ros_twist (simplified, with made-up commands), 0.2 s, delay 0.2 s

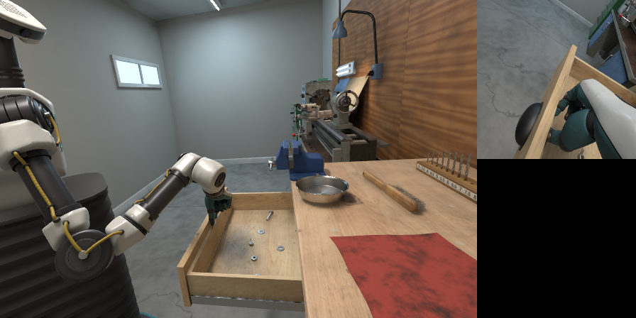R 438 -253 818, -11 11 -99, 71 70 0, 11, tips 14 28 125, 15 65 125, 6 43 74, -10 40 66, -22 39 60. Camera 136 -892 1203, 53 80 -26, 81 -57 -10

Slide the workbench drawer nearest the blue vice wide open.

twist: {linear: {x: -0.035, y: 0.036, z: -0.001}, angular: {x: 0.00, y: 0.00, z: 0.00}}
gripper: {position: 0.007}
thumb: {thumb_x: -0.009, thumb_y: 0.009, thumb_z: -0.001}
index: {index_x: 0.000, index_y: -0.011, index_z: -0.006}
middle: {middle_x: 0.000, middle_y: -0.001, middle_z: -0.005}
ring: {ring_x: 0.000, ring_y: 0.000, ring_z: 0.000}
little: {little_x: 0.000, little_y: 0.000, little_z: 0.000}
